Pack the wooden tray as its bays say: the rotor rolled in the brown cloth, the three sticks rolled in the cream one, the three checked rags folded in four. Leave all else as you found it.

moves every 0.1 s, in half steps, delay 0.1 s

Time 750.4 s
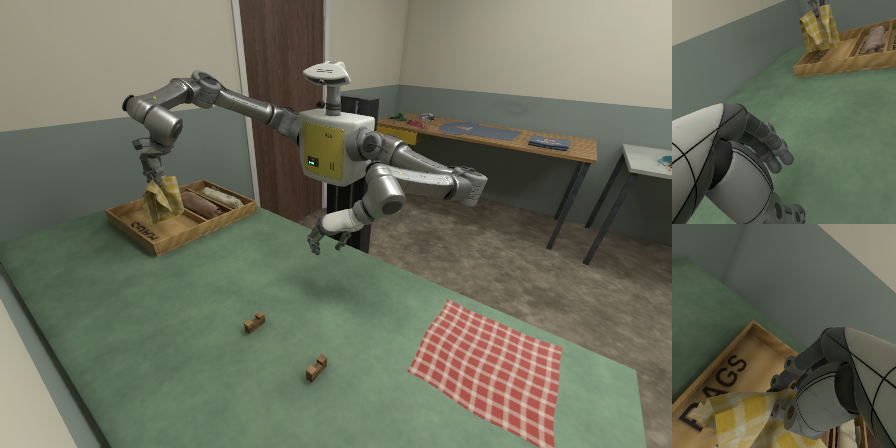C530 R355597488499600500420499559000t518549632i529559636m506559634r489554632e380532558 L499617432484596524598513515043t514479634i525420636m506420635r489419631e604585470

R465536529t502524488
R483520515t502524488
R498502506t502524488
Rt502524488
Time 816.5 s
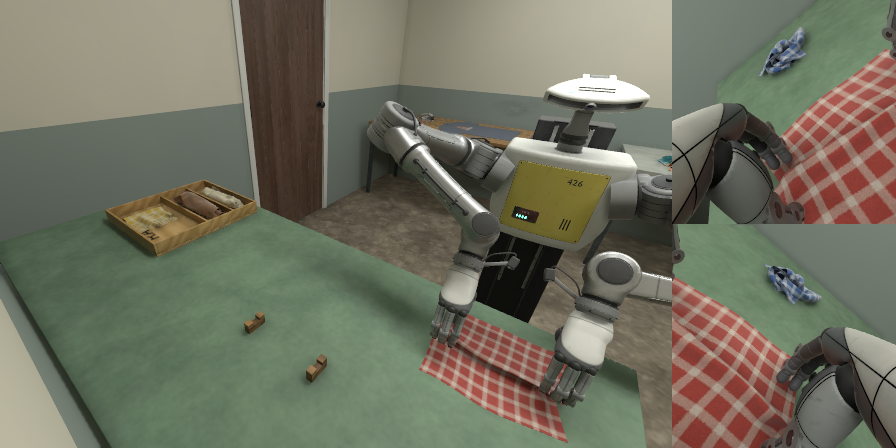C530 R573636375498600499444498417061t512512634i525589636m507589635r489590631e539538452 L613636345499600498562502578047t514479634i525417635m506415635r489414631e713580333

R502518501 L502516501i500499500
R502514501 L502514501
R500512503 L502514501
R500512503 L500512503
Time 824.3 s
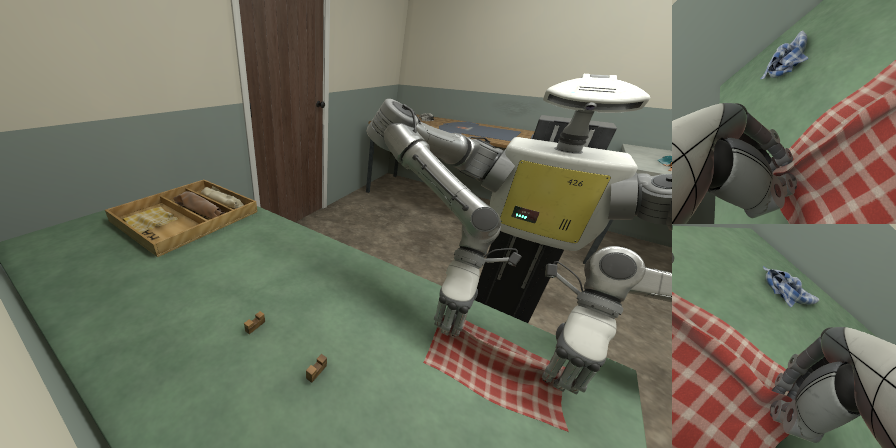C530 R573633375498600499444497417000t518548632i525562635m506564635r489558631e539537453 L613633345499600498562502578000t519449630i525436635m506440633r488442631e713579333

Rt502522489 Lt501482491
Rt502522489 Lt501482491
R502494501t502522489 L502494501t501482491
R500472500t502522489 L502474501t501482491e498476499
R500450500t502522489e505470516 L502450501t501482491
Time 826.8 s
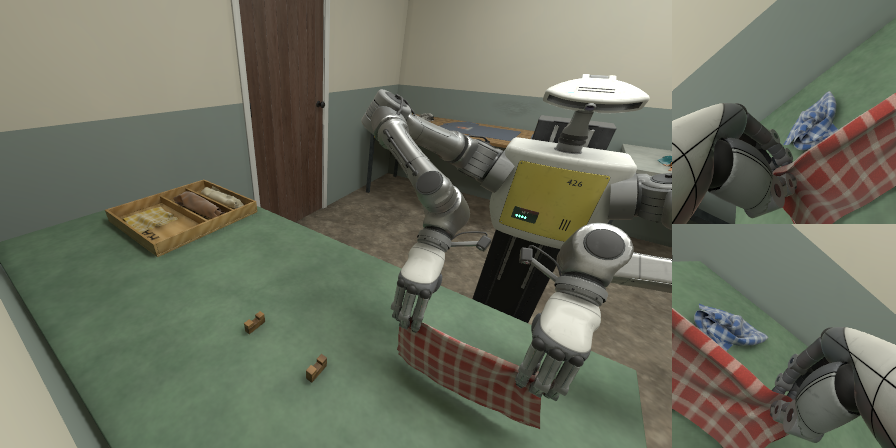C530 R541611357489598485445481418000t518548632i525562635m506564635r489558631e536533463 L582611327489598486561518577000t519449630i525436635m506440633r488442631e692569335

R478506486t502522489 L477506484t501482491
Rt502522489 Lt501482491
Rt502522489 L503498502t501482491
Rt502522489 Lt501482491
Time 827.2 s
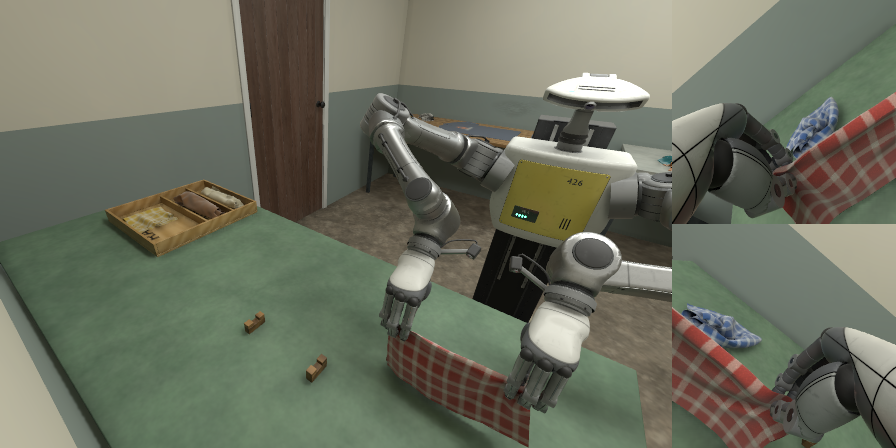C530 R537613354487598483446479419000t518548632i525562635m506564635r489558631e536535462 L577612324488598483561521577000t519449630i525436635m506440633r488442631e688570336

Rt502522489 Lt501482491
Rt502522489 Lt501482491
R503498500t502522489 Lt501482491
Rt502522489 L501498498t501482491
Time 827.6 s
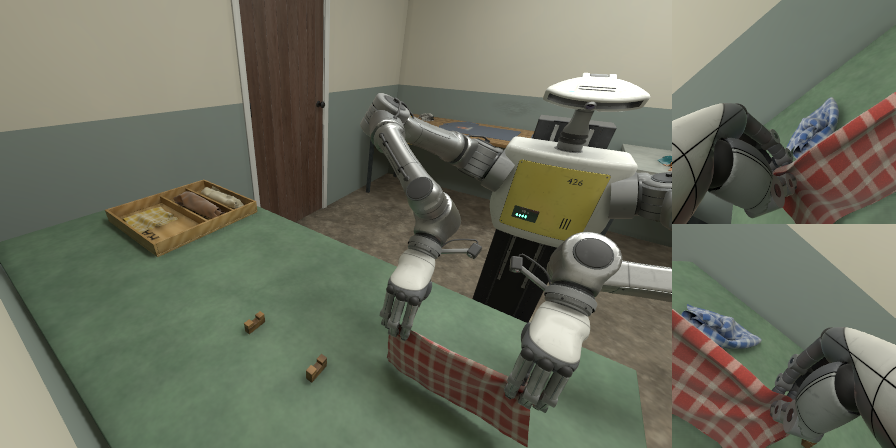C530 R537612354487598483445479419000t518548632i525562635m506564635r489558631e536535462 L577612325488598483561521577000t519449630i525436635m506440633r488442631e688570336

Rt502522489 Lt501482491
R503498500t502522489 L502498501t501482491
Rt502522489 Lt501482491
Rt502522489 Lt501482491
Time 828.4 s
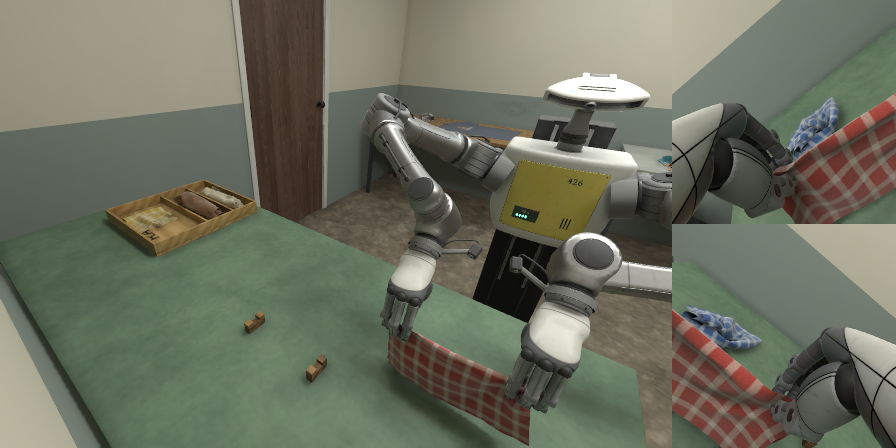C530 R537612354487598483446479419000t518548632i525562635m506564635r489558631e536535462 L577612324487598483561521577000t519449630i525436635m506440633r488442631e688570336

Rt502522489 Lt501482491
Rt502522489 Lt501482491
Rt502522489 Lt501482491
Rt502522489 Lt501482491
Rt502522489 Lt501482491
Rt502522489 Lt501482491
Rt502522489 Lt501482491
Rt502522489 Lt501482491
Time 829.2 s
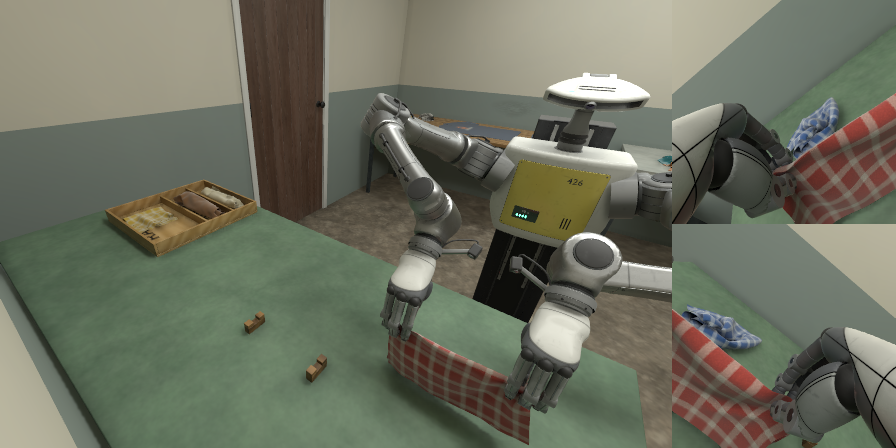C530 R537612354487598483445479419000t518548632i525562635m506564635r489558631e536535462 L577612324487598483561521577000t519449630i525436635m506440633r488442631e688570336

Rt502522489 Lt501482491
Rt502522489 Lt501482491
Rt502522489 Lt501482491
Rt502522489e510492490 Lt501482491
Rt502522489e522474484 Lt501482491
Rt502522489e527464481 Lt501482491
Rt502522489e530460478 Lt501482491
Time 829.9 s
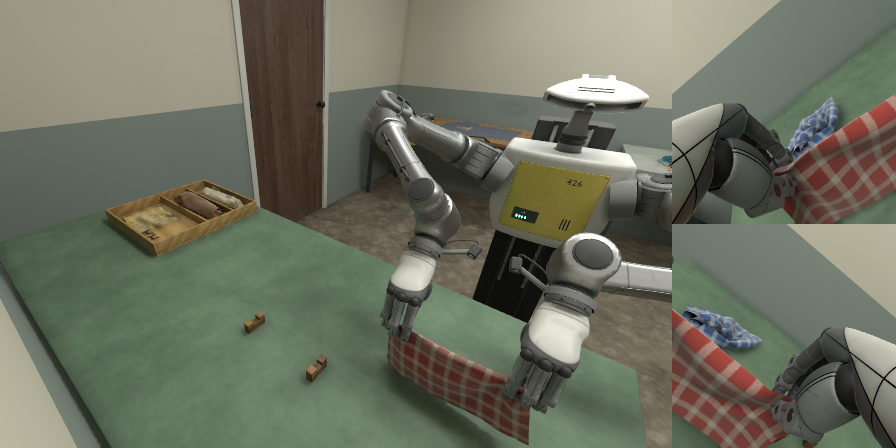C530 R537613354487598483446478419000t518548632i525562635m506564635r489558631e538532461 L577612324488598483561521576000t519449630i525436635m506440633r488442631e688571336

R503500502t502522489e528466476 L503502502t501482491
R504514505498500503500t502522489e515488481 L506518505498500503500t501482491
R508530509495500504500t502522489e501510486 L508530509496500505500t501482491
R509536515495500504500t502522489 L509534512495500504500t501482491
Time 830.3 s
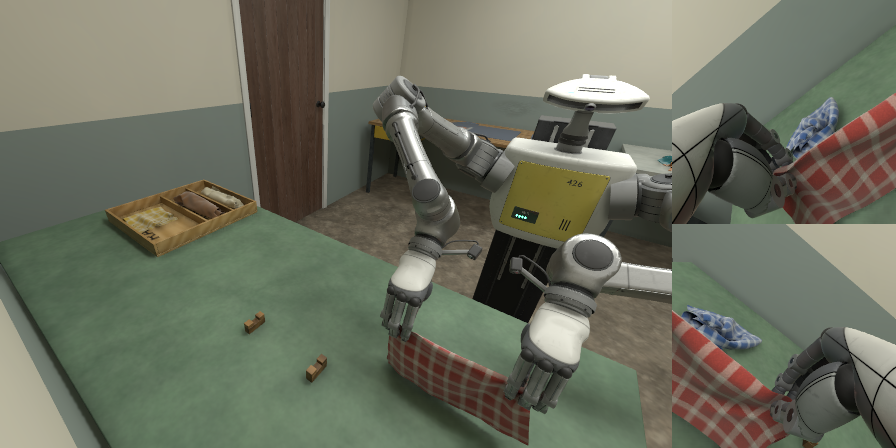C530 R537614354487597482446477419000t518548632i525562635m506564635r489558631e543525458 L578614325487598482561522576000t519449630i525436635m506440633r488442631e688572336

R512530517494502505500t502522489 L512530517494500505500t501482491
R516522522494502505500t502522489 L516522522494500505500t501482491
R520520526495500504500t502522489 L520520526495500504500t501482491e511520499
R524518528496500505500t502522489 L522518527496500505500t501482491e511516499
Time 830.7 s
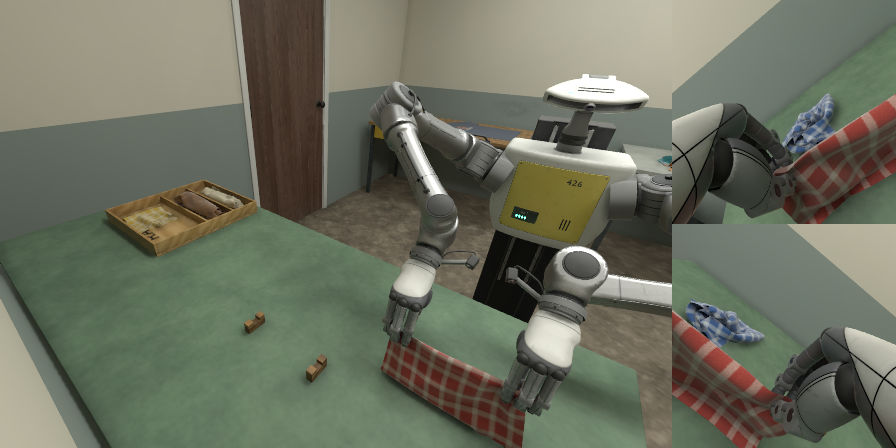C530 R539620357484596477446472421000t518548632i525562635m506564635r489558631e541528458 L580620328483596478560527575000t519449630i525436635m506440633r488442631e691577336

R524518528496500505500t502522489 L522518527496500505500t501482491e511520499
R522520527494500505500t502522489 L522520527495500504500t501482491i497518493e511522499
R519522527494500505500t502522489 L520520526494500505500t501482491e504522501
R518522526494500505500t502522489 L519522525494500505500t501482491
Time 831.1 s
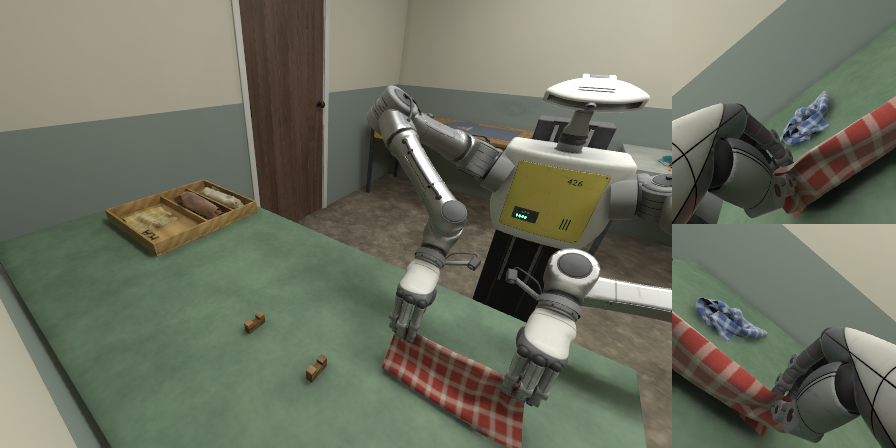C530 R544625363481595474447467422000t518548632i525562635m506564635r489558631e539531459 L584624333480595475559532574000t519449630i525436635m506440633r488442631e694581335

R519522525494500505500t502522489 L519524525494500505500t501481491
R520524526494500505500t502522489 L520526526494500505500t501481491
R522524524492500504500t502522489 L519524525494500505500t501481491m500505498
R520524523492500504500t502522489 L519524525494500505500t501481491
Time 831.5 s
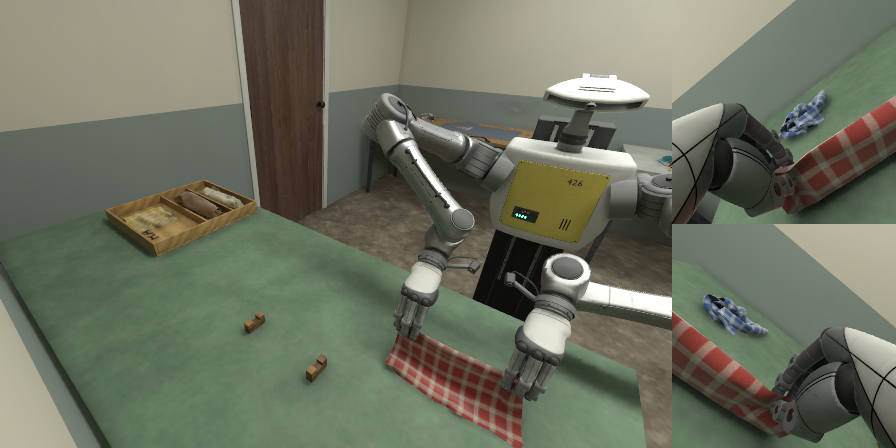C530 R547630368477592469448462423000t518548632i525562635m506564635r489558631e537536460 L587629338476592470557538573000t519449630i525436635m506440634r488442631e696587335

R519524525494500505500t502522489 L519524525495500504500t501481491
R519524525495500504500t502522489 L519524525495500504500t501481491i497519493r500501500e502524504
R519522525495500504500t502522489 L517522523495500504500t501481490e499520504
R514516518496500505500t502522489e501514486 L513516520495500504500t501481490i496520492
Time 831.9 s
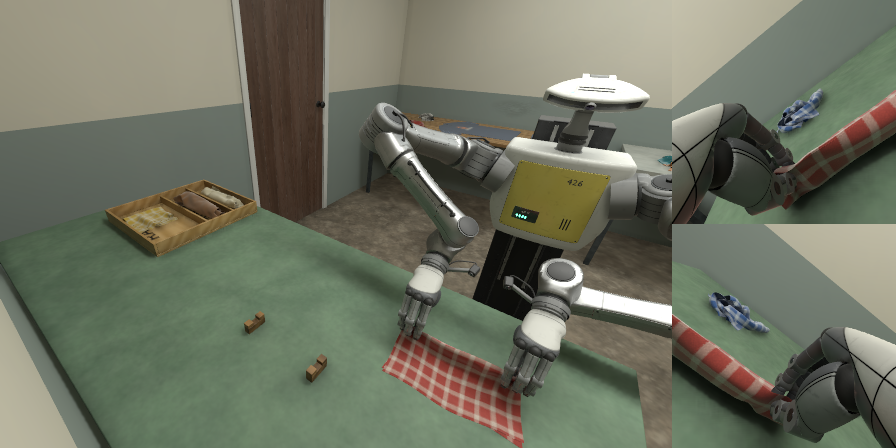C530 R551635373475590464450456425000t518548632i525562635m506564635r489558631e535542459 L591635343473590466556543571000t519448631i526436636m506440634r488442631e697592336

R513512513498500503500t502522489e510500477 L510512513t502481490m500506497
R539530505500496497500t502522489e566456407 L510510510499500502500t502481490
R535532510500498497500t502522489e636408347 L510508510499500502500t502481490
R495494509498504506500t502522489e685386342 L510506507t502481490
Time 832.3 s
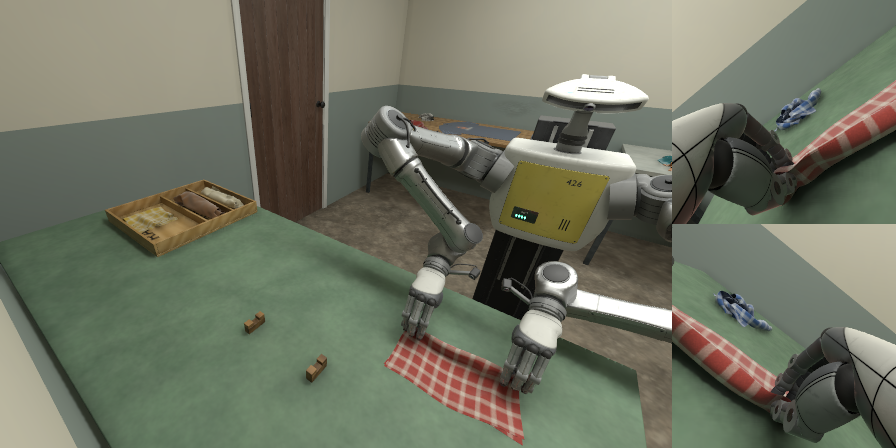C530 R555640375476589462451455426000t518548632i525562635m506564635r489558631e539540451 L593638346472589464555546570000t519448631i524435636m506440634r488443631e698596337

R478478509t502521489e631426409 L506502505499500502500t502481490
R485484503t502522489e553474468 Lt502481490
Rt502522489e513498490 Lt502481490
Rt502522489 Lt502481490
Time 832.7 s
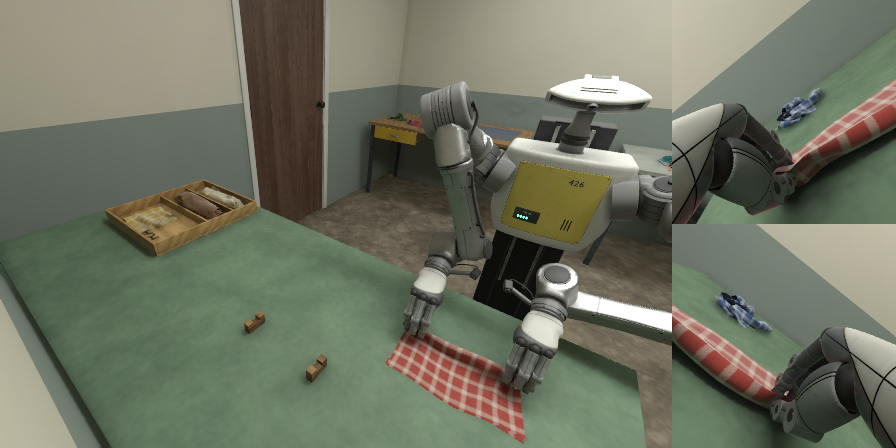C530 R554639377473588461451453427000t518548631i525563635m506564635r489558631e564524431 L594639347471588463555547569000t519448631i524435636m506440634r488443631e698597337

Rt502522489 L502500501t502481490
R502496501t502522489 Lt502481490
Rt502522489 Lt502481490
Rt502522489e512500491 L503498502t502481490
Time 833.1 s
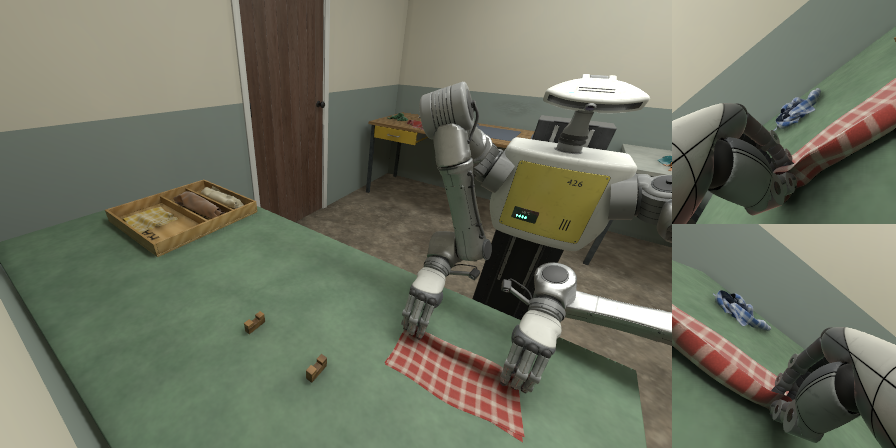C530 R554639377473588461451453427000t518548632i525563635m506564635r489558631e564524430 L594639347471588463555547569000t519448631i524435636m506440634r488443631e698597337

R500498503t502522489 Lt502481490
Rt502522489 Lt502481490
Rt502522489 Lt502481490
Rt502522489 Lt502481490
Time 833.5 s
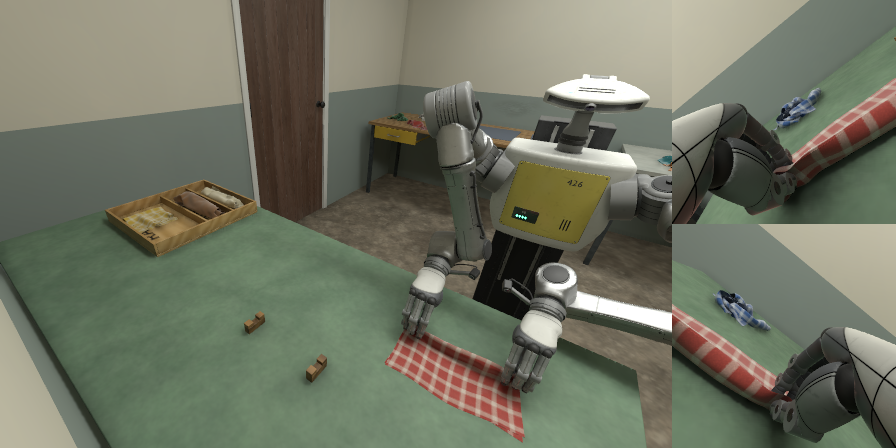C530 R554639377473588462450453427000t518548632i525563635m506564635r489558631e566524430 L594639347471588463555547569000t519448631i524435636m506440634r488443631e698597337

Rt502521489 Lt501481490
Rt501514493i498488495m500495497r500503500 Lt500489494i498515494m501502499r500498500
Rt498498499i499498498m500501499r500508500 Lt498506501i500504498m501496501r500491500
Rt497485502i500507500m500506500r500512500 Lt496519503i500495499m501490501r500492499
Rt497482503i500509501m500507501 Lt496521504i500493500m500490502r500491500
Lr500493500
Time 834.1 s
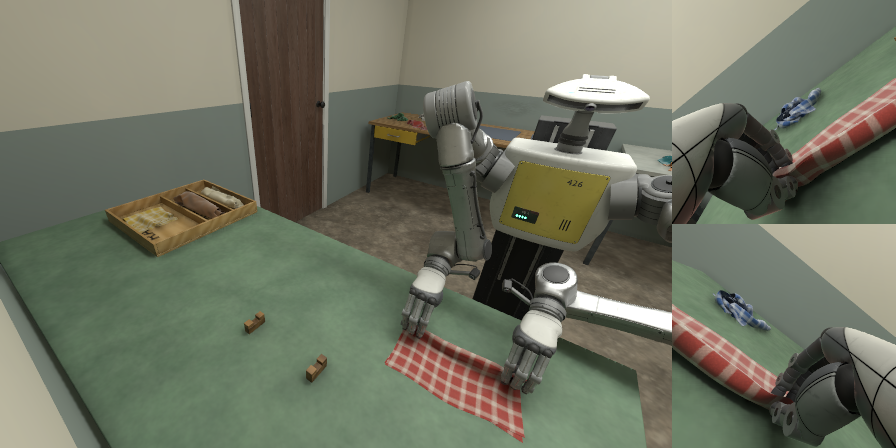C530 R554639377473588462451453427004t518544631i524563634m507566634r489566631e566524430 L594639347471588463555547569003t518455632i524437635m507436634r488436631e698597337

Rt499494501r500502500 Lt499506500
Rt500499500 Lt500501500
R500498503
hold
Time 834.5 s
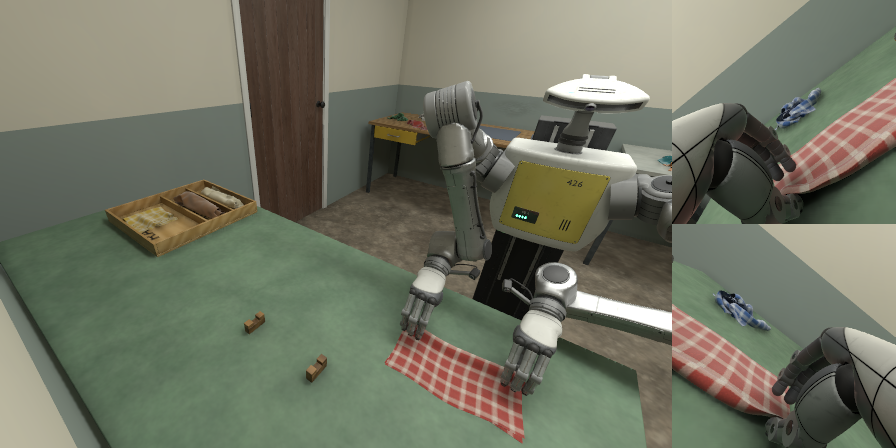C530 R554639377473588462451453427024t515531634i525571635m507571635r489571631e566524430 L594639347471588463555547569024t515469634i525429636m506429636r488429631e698597337

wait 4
Re514502488 L499498502
R502500501
hold
hold
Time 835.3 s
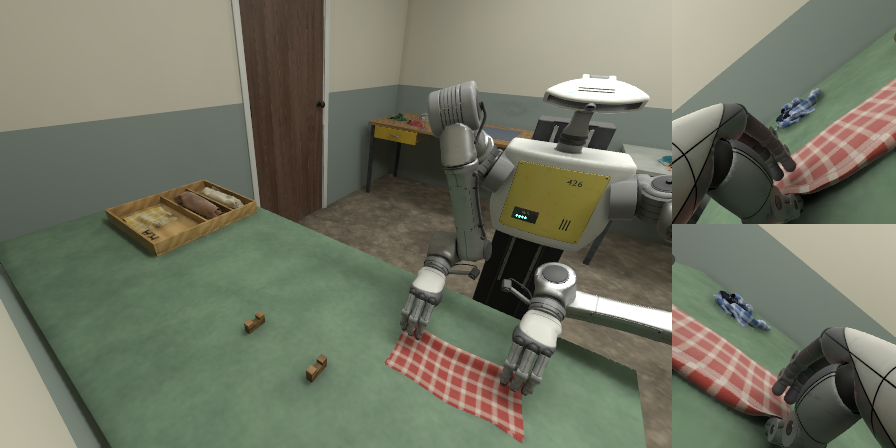C530 R554639377473588461451453427024t515531634i525571635m507571635r489571631e568523428 L594639347471588463555547569024t515469634i525429636m506429636r488429631e698597337

R506498512509500495500e491488515 L507498510509500492500
R511498521520500487500t500499501e480474535 L514498521519500485500
R518496526522500484500i500499500e477470543 L518496529522500481500
R522494530523500483500e480472543 L521494531521500483500
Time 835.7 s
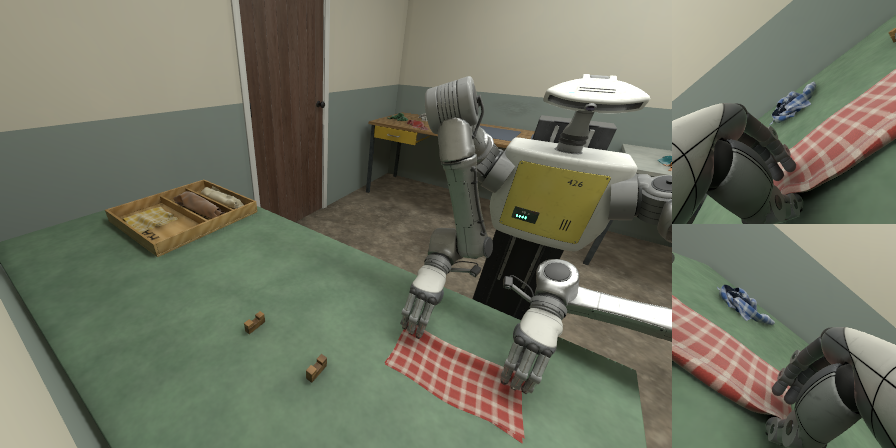C530 R555639379476592468449460424023t515532634i525571635m507571635r489571631e566521432 L596639349476592469557539572023t515469634i525429636m506429636r488429631e698595337

R524496534523500483500e482474539 L526494532521500483500
R527494534522498484500e488476536 L526494532521500483500
R517492523520498487500e496478528 L516490522518500486500
R507484510516500489500e506476522 L507484510514500488500
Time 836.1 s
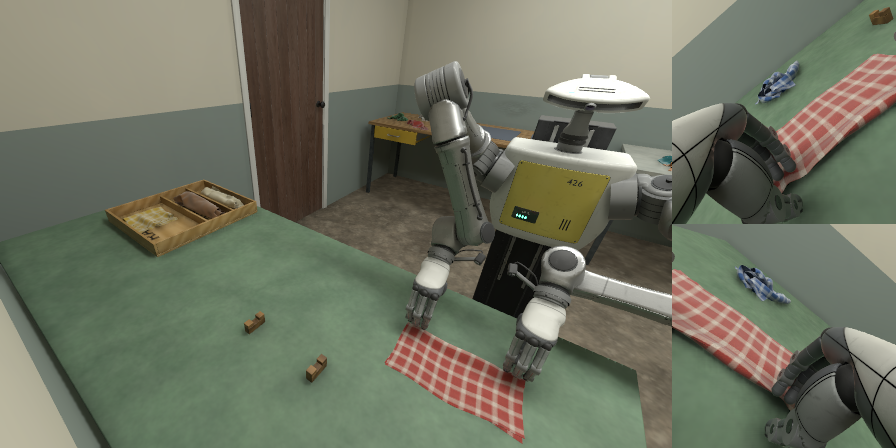C530 R560639386487598483445479419024t515530635i525570635m507571635r489571631e562515440 L601639357488598484561520577024t515469634i525429636m506429636r488429631e698591336

R502470501513500490500e508468526 L502470504513500490500
R500456500512500491500e511462531 L500456500509500492500
R498450499509500495500e516460532 L498448499508500493500
R498448499508500493500t500499500i500502500m500501500r500501500e518464529 L498448499508500493500t500501500i500499500m500499500r500499500
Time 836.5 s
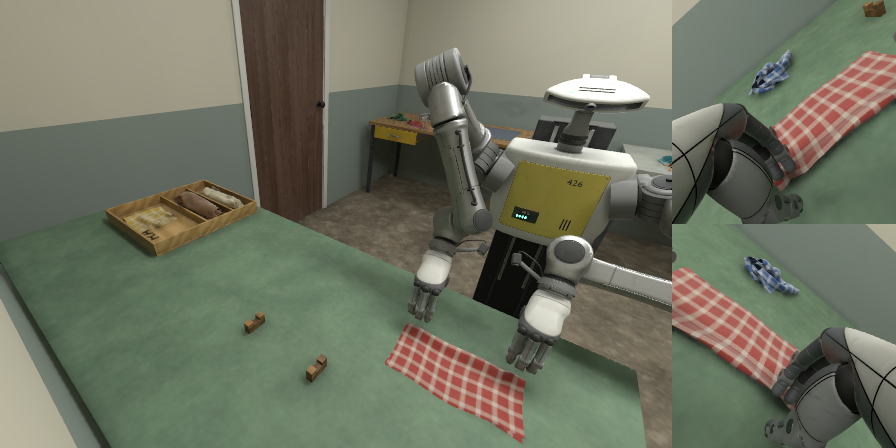C530 R561634388494600494444491417024t515530635i525570635m507571635r489571631e563508447 L602633358495600494562508578024t515469634i525429636m506429636r488429631e697585335

R498452496t500498500i500503500m500502500r500503500e511472529 L496454495t500503500i500497500m500497500r500497500
R496458492t500499500i500501500m500501500r500501500e500482526 L495458494t500501500i500499500m500499500r500499500
R491464488t500497500i500503500m500503500r500503500e494490524 L493462490t499504500i500497500m500497500r500497500
R488464486t500499500i500501500m500501500r500501500e491494521 L490462487t500501500i500499500m500499500r500499500
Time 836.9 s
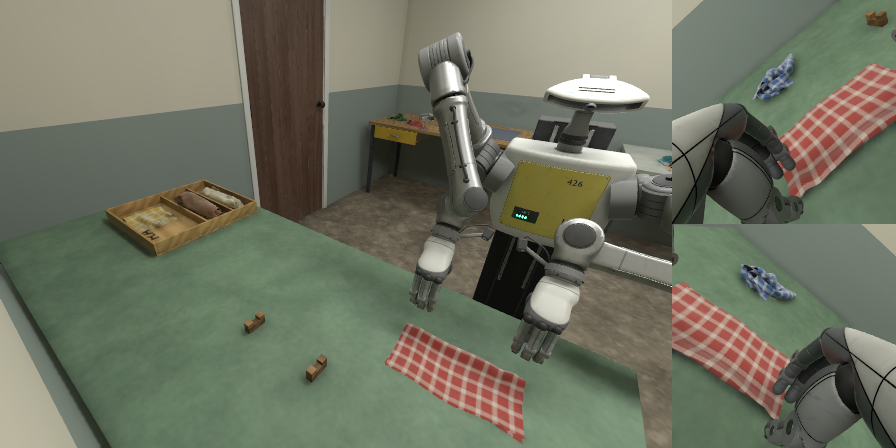C530 R561624387497600497444496417027t515529635i525572635m507572635r489573631e565501454 L601624357498600497562504578028t515471634i525427636m506427636r488427631e696578334

R487464485t499496499i500504500m500504500r500504500e489498521 L486462482t499504500i500496500m500496500r500496500
R485464481t500499500i500501500m500501500r500501500e484504521 L486464479t500501500i500499500m500499500r500499500
R483466477t499497500i500503500m500503500r500503500e477510520 L483466477t499504500i500497500m500496500r500497500
R483470477t499494500i500506500m500506500r500506500e474514518 L483468477t499506500i500494500m500494500r500494500
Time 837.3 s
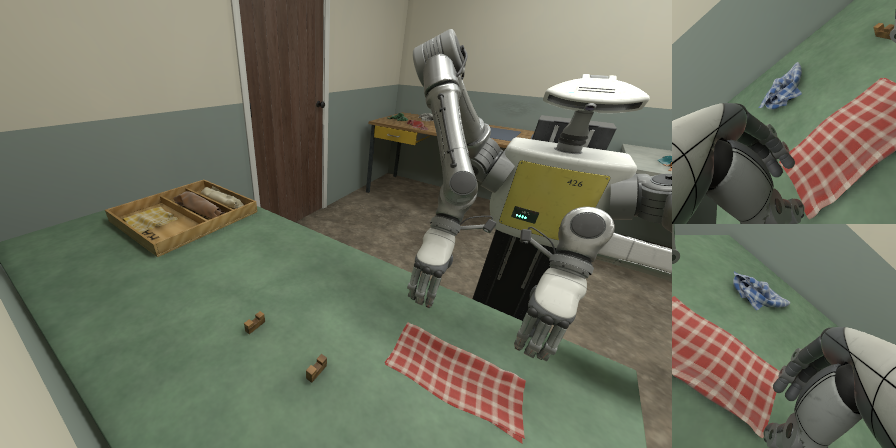C530 R558616383497600497444496417033t514526634i525575635m507576635r489576631e563500460 L598616353498600497562504578034t515474634i525424636m506424636r488424631e695573334

R490480487e480512510 L488480486
Li500497500
R502496501
hold
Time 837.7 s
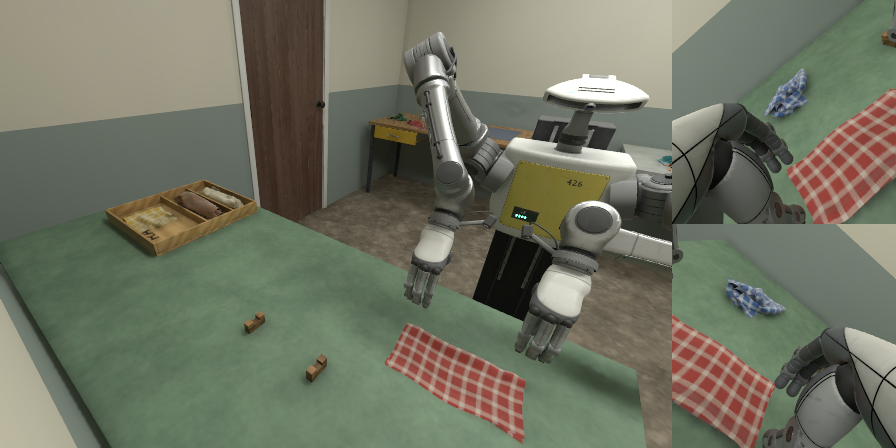C530 R555612379497600497444496417045t514520634i525581635m507581635r489582631e560501463 L595612350498600497562503578045t514479634i525419636m506419636r488418631e694570335

hold
R502500501
L502498501 B503499499
B513495496
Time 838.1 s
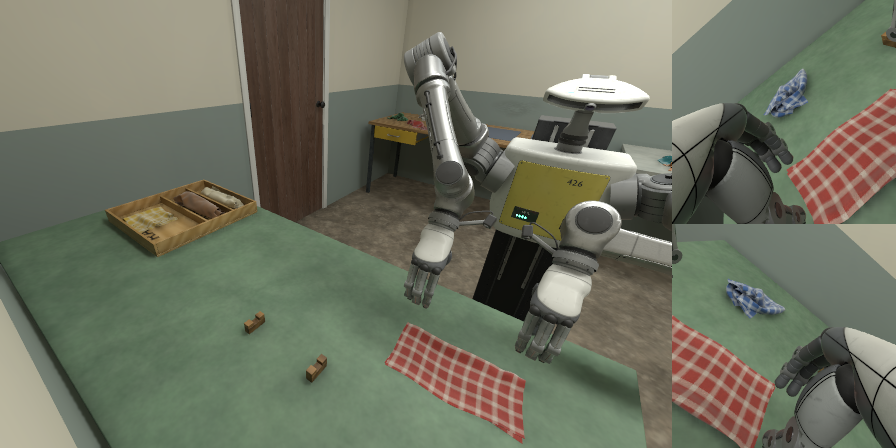C530 R555612379497600497444496417045t514520634i525581635m507581635r489582631e560501463 L595612350498600497562504578045t514480634i525419636m506418636r488418631e694570335

B525490493
B531488492
B529489492
B520492494
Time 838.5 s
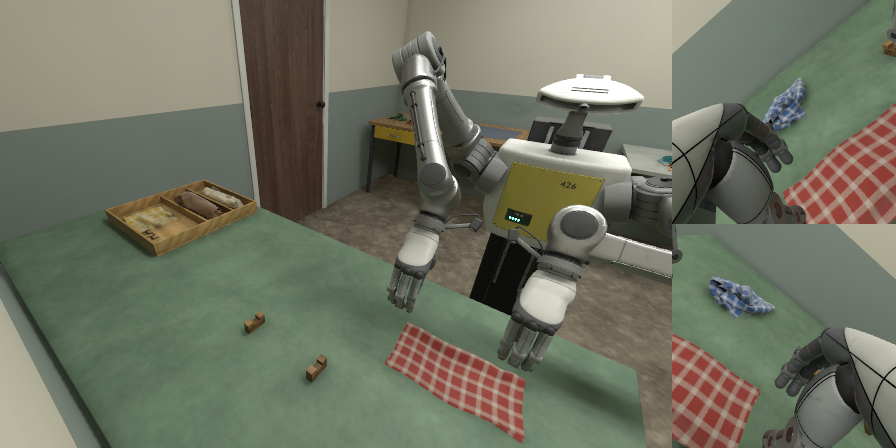C530 R544613375497600497443496418045t514520634i525581635m507581635r489582631e552502459 L583613344498600497564503577045t514480634i525419636m506418636r488418631e684571329

hold
hold
hold
hold
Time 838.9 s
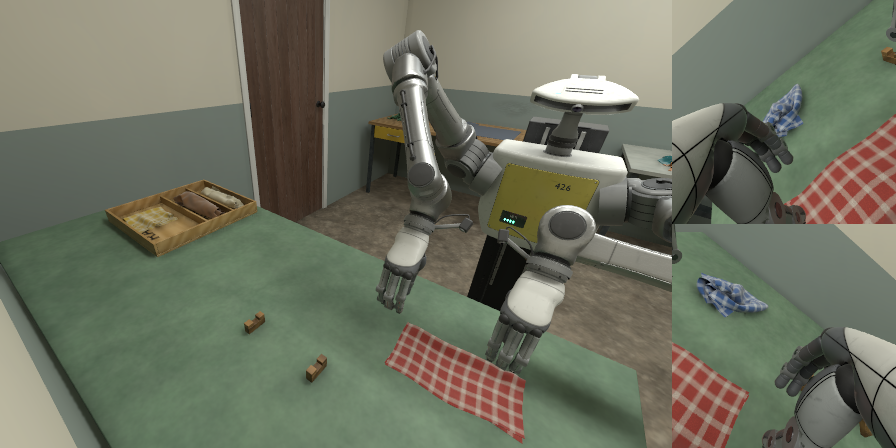C530 R541612375497600497442495419045t514520634i525581635m507581635r489582631e547501458 L580611344497600497564504577045t514480634i525419636m506418636r488418631e678570326

hold
hold
hold
hold
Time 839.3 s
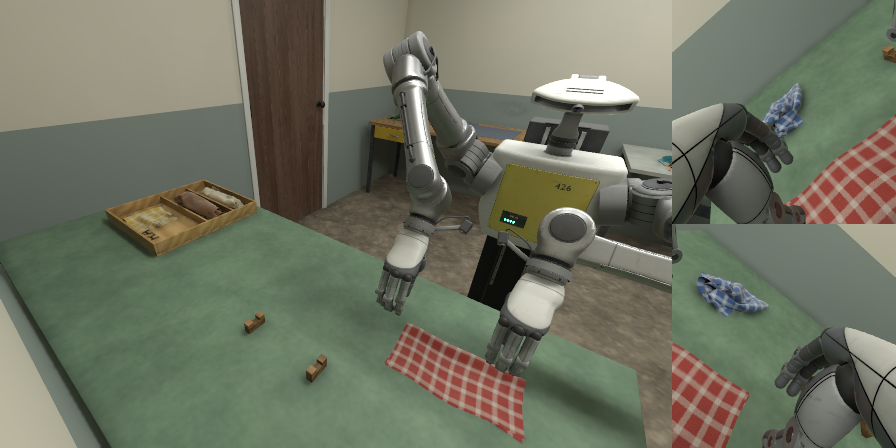C530 R540613374497600497442496419045t514520634i525581635m507581635r489582631e547502458 L579612344498600497564504577045t514480634i525419636m506418636r488418631e678570326

hold
hold
L494500468500498500500m500501500r500501500
L489500436500496500500t500499500i500501500
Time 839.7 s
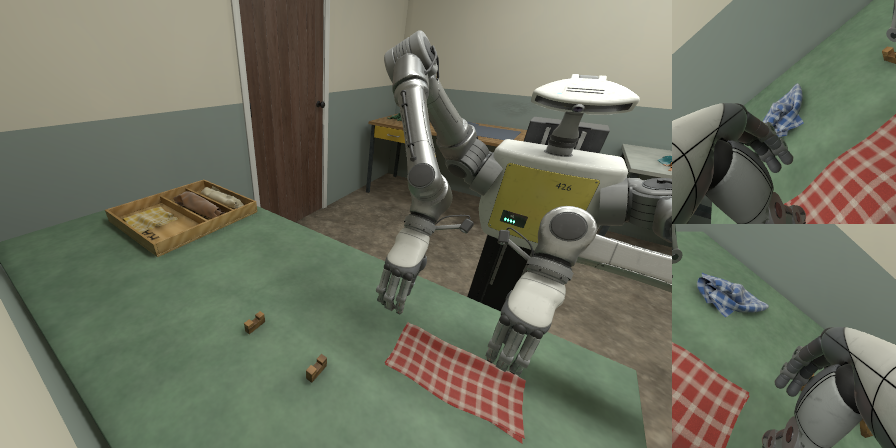C530 R540612374497600497442496419045t514520634i525581635m507581635r489582631e547502458 L580612343498600497564504577045t514480634i525419636m506418636r488418631e678570326

L486502423500494500500r500501500
L485504425500494500500t500498500m500501500r500501500
L483506427500494500500t500499500i500501500
L482508425r500501500e494504501
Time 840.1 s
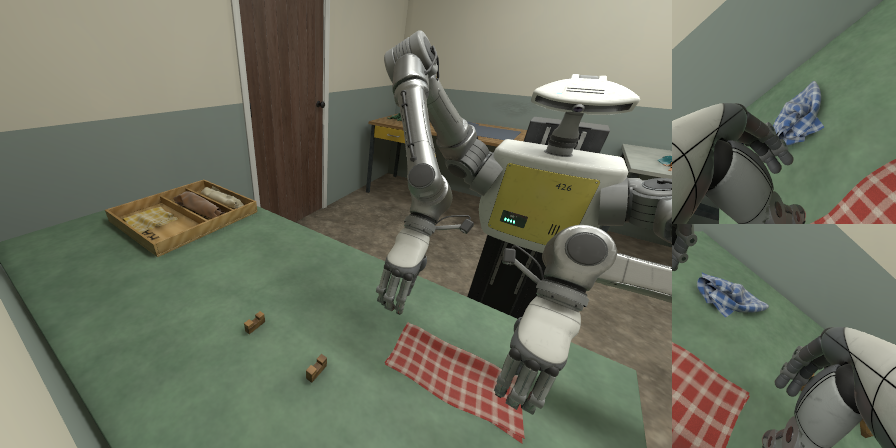C530 R540612374497600497442496419045t514520634i525581635m507581635r489582631e547502458 L576613327499600498561503579043t514478634i525420636m506420636r488419631e679571326

L481508430499496502500t500499500i500501500m500501500r500501500e490504503
L480510431499494502500r500501500e482510504
L477512432499494502500i500501500r500501500e476508504
L474512432499494502500m500501500r500501500
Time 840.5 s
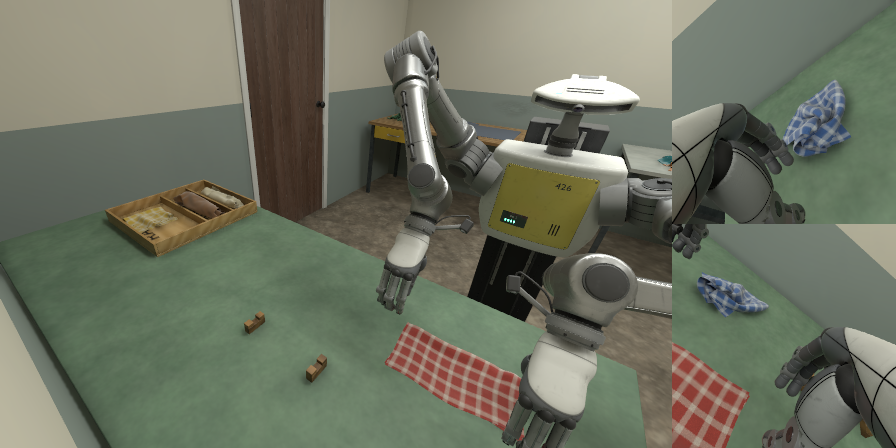C530 R540612374497600497442496419045t514520634i525581635m507581635r489582631e547502458 L572616312499600498558502581041t514478634i525421636m506421636r488420631e677572326

L474514435499494502500t500499500i500501500r500501500
L473514436499496502500t500498500i500502500m500502500r500501500
L470518437499496502500r500501500
L469522438r500501500
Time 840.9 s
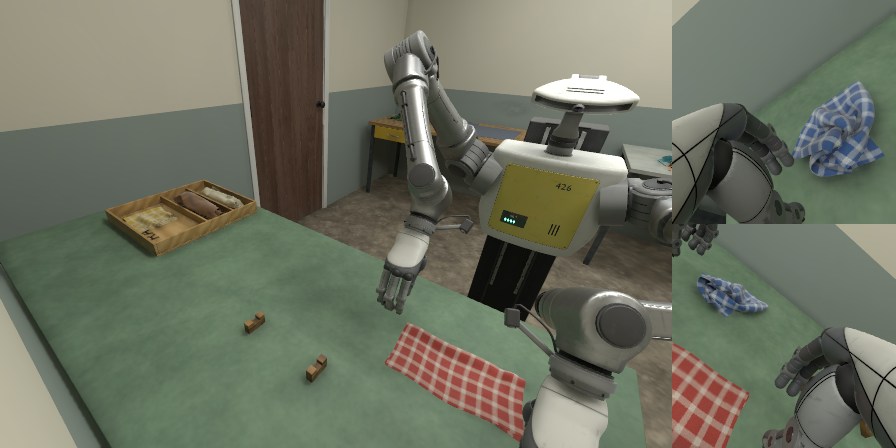C530 R540612374497600497442496419045t514520634i525581635m507581635r489582631e547501458 L566619297499600499555501583038t514476634i525423636m506422636r488421631e671574328

L470528441499496502500t500499500r500501500
L468530443i500501500m500501500
L466534443t500499500r500501500
L468534447497498500500r500501500
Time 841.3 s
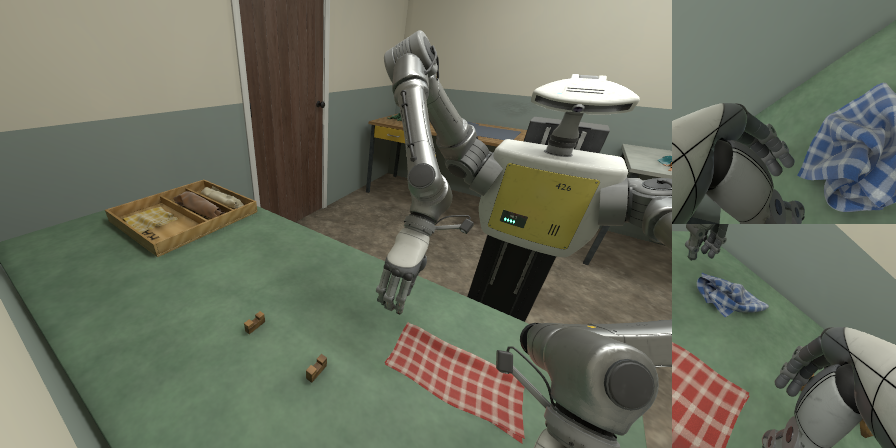C530 R540612374497600497442496419045t514520634i525581635m507581635r489582631e547501458 L559626284500600500554501584036t514475634i525424636m506423636r488422631e661577332

L482520468
L495504491496498502500
hold
hold
